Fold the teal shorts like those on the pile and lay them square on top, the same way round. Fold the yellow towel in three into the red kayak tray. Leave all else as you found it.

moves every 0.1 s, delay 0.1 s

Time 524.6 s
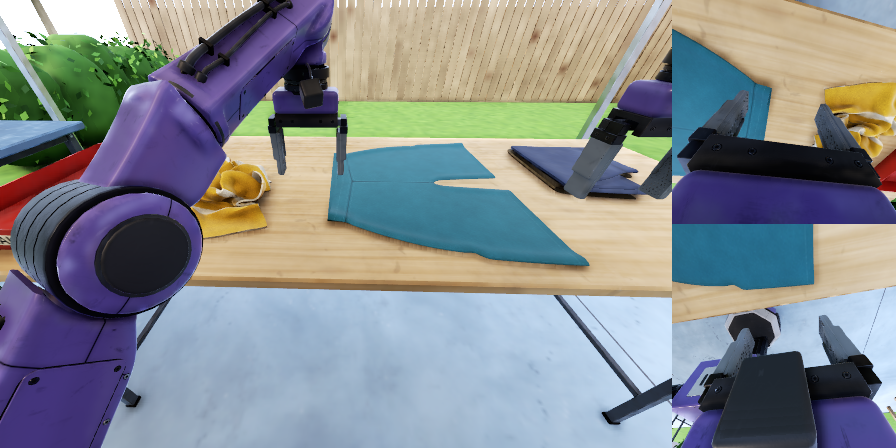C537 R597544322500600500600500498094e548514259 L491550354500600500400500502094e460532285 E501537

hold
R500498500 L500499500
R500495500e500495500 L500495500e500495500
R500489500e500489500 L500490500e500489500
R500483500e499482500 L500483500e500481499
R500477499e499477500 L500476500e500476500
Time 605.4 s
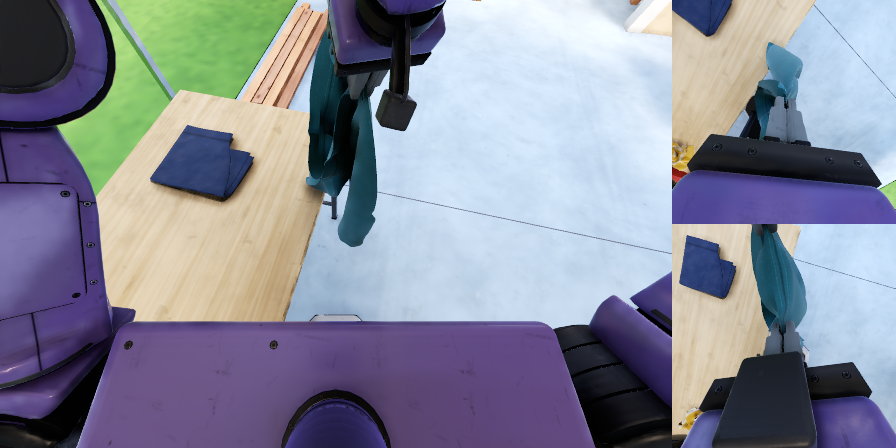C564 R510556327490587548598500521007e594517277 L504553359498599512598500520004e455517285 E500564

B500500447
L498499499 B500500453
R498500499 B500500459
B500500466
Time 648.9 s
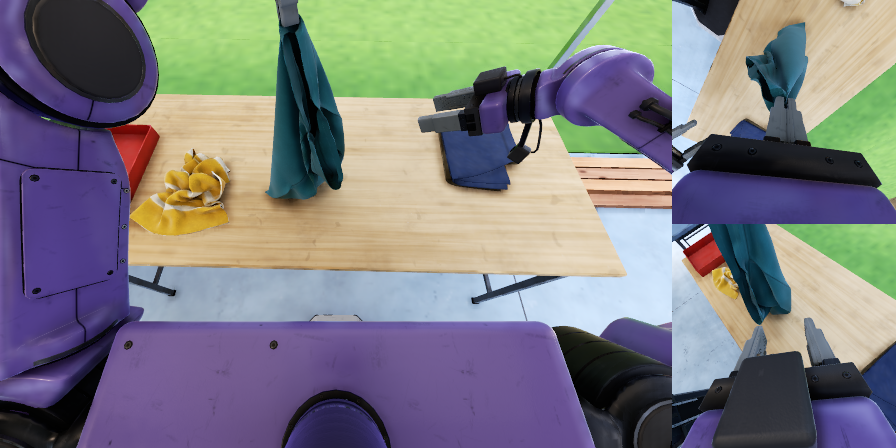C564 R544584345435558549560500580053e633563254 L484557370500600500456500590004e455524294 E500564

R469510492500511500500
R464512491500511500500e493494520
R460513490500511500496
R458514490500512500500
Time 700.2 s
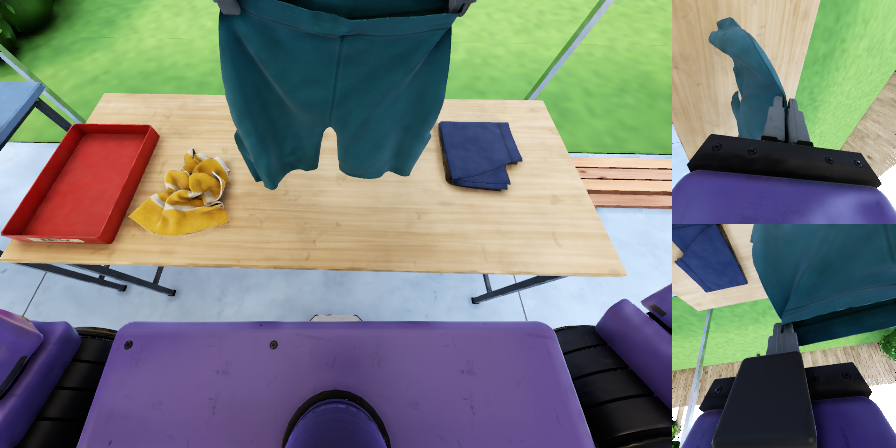C564 R551552368501586550400499503002e598517272 L462552372502586551504449586007e433502265 E500564

hold
hold
hold
hold
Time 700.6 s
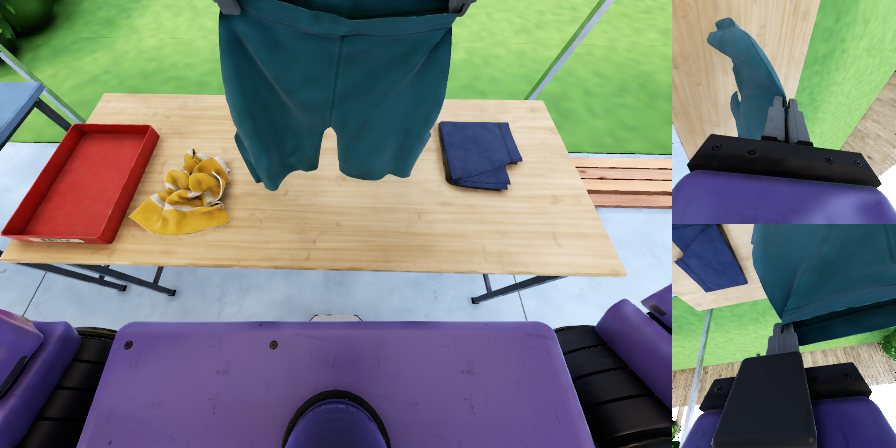C564 R551552368501586550400499503002e598517272 L462552372502586551504449586007e433502265 E500564

R503500502 L498500500
R502500503501501499500 L499500502
R501501506501502498500 L500501504500499500500
R500501508502502498500 L500501507501499500500
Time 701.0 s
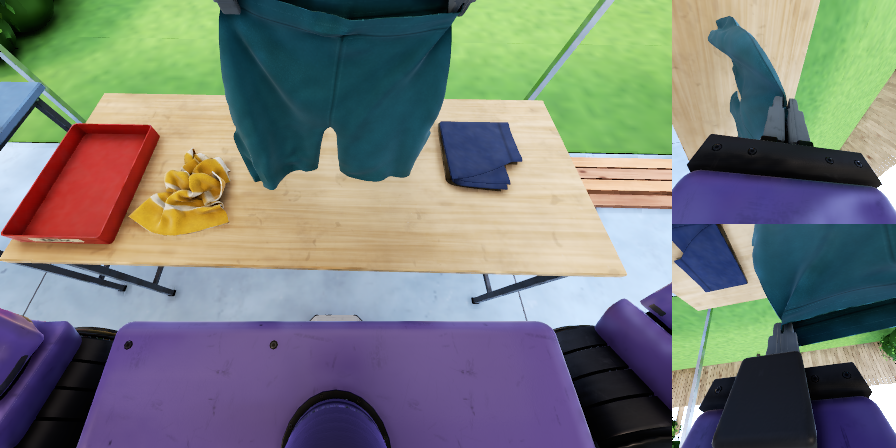C564 R551552369501586551400499503002e598517273 L462552372502586551504449586007e433502265 E500564

R501502512503502499500 L500502511503499499500
R501502515505501499500 L499502515505500499500
R502503521507501499500 L499503520507500499500
R502503527508500499500 L499503526507500500500
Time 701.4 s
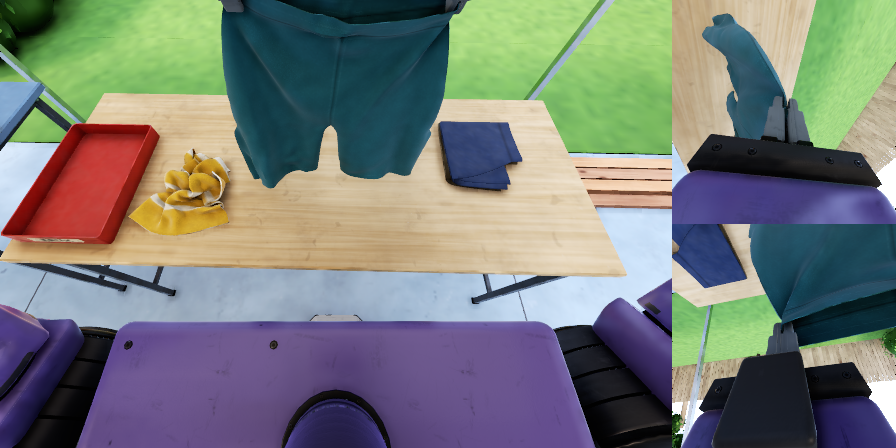C564 R551553373502584553400500504002e596517274 L462552376502585553503447585007e434502267 E500564

R503504533508500499500 L499505532508500500500
R503505537508500499500 L499506537508500500500
R503507542508501499500 L499507541508500500500
R503507544508501499500e487514523 L499507544508500500500
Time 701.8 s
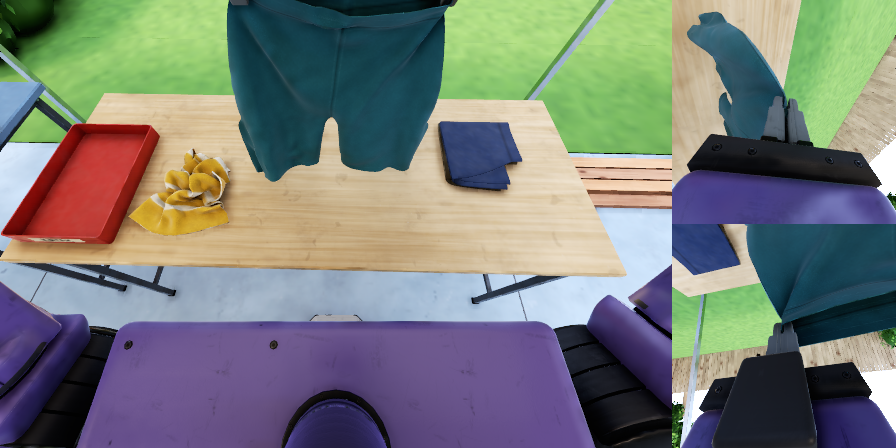C564 R551554382503580560400501504002e594519278 L462554385502580560503440580007e435504272 E500564

R503507545508501500500 L499507545508500500500
R503507546508501500500 L499508546508500500500
R503507546508501500500 L500507546508500499500
R503507545508501499500 L499507544508500499500
